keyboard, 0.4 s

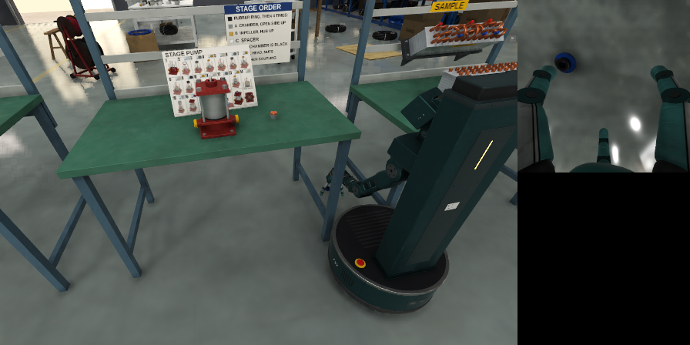R 484 1260 1383, 0 100 0, -4 0 -100, 148, tips 0 -85 152, 73 42 153, -73 42 152. Base. Camera 1328, -2 62 79, 100 3 0

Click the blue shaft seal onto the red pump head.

> f27 w1
